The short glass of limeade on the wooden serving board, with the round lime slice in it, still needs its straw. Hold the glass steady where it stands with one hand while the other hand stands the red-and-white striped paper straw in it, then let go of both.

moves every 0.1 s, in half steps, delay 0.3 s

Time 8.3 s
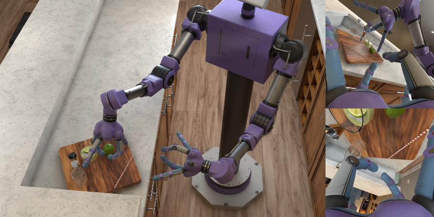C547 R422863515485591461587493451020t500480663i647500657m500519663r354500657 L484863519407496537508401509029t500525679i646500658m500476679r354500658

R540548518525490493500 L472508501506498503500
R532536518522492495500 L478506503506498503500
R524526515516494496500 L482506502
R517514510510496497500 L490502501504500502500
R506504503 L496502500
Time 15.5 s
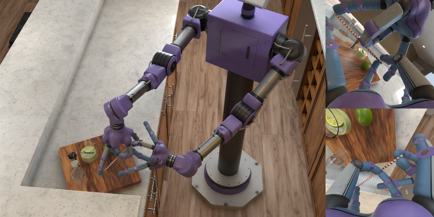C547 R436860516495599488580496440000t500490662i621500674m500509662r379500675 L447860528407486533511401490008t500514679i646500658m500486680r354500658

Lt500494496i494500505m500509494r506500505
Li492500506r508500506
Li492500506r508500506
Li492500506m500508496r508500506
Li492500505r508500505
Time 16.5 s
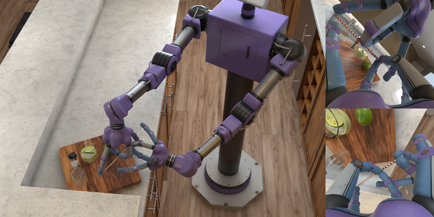C547 R436860516495599488580496440000t500491662i621500674m500509662r379500675 L447860528407486533511401490001t500511679i630500669m500490679r370500669

Rt500489500i509500495m500511500r491500495
Ri517500490m500510501r484500490
Rt500494501i519500488m500507501r482500487
Ri514500490r487500491
R500494502i508500493r491500492
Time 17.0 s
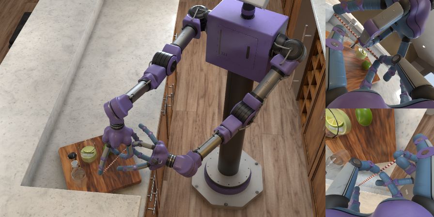C547 R436860516495599488580496440010t500485662i623500673m500514662r376500674 L447860528407486533511401490001t500511679i622500674m500490679r378500674

R500484502i505500496m500501500r494500495
R493474507498498500500i503500497
R480468516496492502500
R463482526494486503500
R447502532491480505500
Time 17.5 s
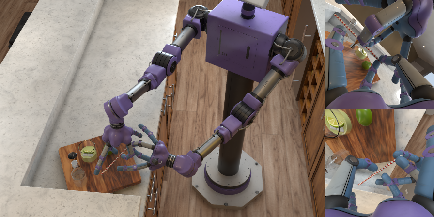C547 R436859516495599488580496440023t500479663i644500659m500521663r356500659 L447860528407486533511401490001t500511679i622500674m500490679r378500674

R436516538489478505500i503500497 L494496499506500497500
R434518542489476505500i503500498 L488490499511500495500
R434512542489476505500 L480482498519500490500
R437508544489476505500i505500496 L475474495526498485500
R437504544489478505500i504500496 L471468493530498482500
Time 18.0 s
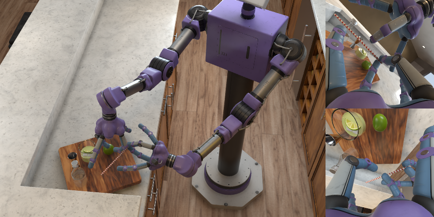C547 R425856523494598480588496452023t500479663i640500663m500522663r354500658 L447860528407486533510401488001t500511679i622500674m500490679r378500674

R437500546489478505500 L471466495532498482500
R443498543489478505500i503500497 L471464495534498482500
R448496538491480505500i503500497 L473462493534498482500
R456500533493484505500 L475462493532498482500
R461502527492486503500 L477460495532498482500
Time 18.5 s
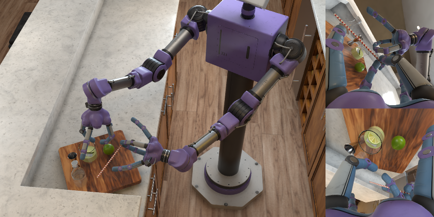C547 R408858534494595468596497473023t500479663i642500661m500522663r354500658 L440853527405492530497406465001t500511679i622500674m500490679r378500674

R466504522494488503500i503500497 L477460497532498480500
R474504517494492503500 L477458495532498480500
R483504512496496502500i503500497 L479460496534498482500
Ri503500497 L480460498534498482500
Ri503500497 L480460500532498482500
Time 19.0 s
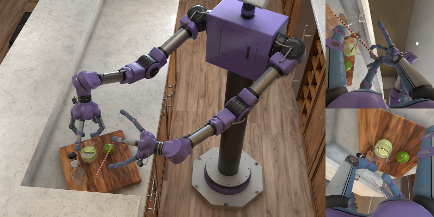C547 R396858543496592461599499489023t500479663i641500662m500522663r354500658 L433843526404500527483424438001t500511679i622500674m500490679r378500674

Ri506500494 L482460500532498482500
L482462504534498480500
L483462506534498480500
L483464508532498482500
L483468508530498482500
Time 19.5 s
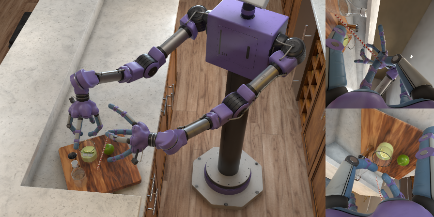C547 R394858544496591459600500491023t500479663i639500664m500522663r354500658 L428832525404508527473451417001t500511679i622500674m500490679r378500674

L485472510528500483500
L487476510524500485500
R500500500500498500500 L489482509521498490500
L491486507515498492500
L494492505509500495500
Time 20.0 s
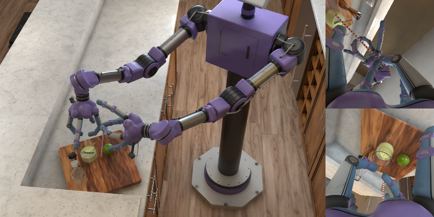C547 R394858544496591459600500491023t500479663i640500663m500522663r354500658 L423823527406517529468483407001t500511679i622500674m500490679r378500674

L498496502504500498500
hold
hold
Rt500499501i505500496m500501501
Rt500489508i500500499m500511508r505500504
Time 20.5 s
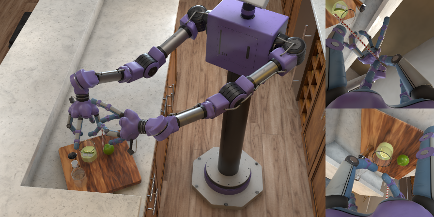C547 R394858544496591459600500492023t500479663i640500663m500522663r354500658 L421821529407520531468497405001t500511679i622500674m500490679r378500674

Rt500465518i489500508m500534518r516500512
Rt500438517i476500514m500567517r527500517
Rt500435507i479500511m500571507r529500516
Rt500450498i482500507m500551498r521500510
Rt500474495m500526495
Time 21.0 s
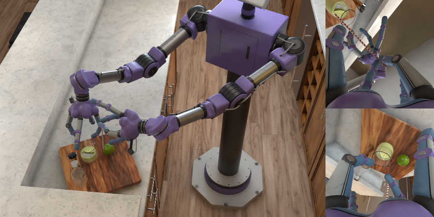C547 R394858544496591459600500492071t500454678i631500670m500544677r365500666 L421821529407520531468497405001t500511679i622500674m500490679r378500674

Rt500489497
hold
Rt500506500i494500500m500495500r506500500
R500504498t500514500i488500500m500488500r512500500
R500508496i489500500m500489500r511500500
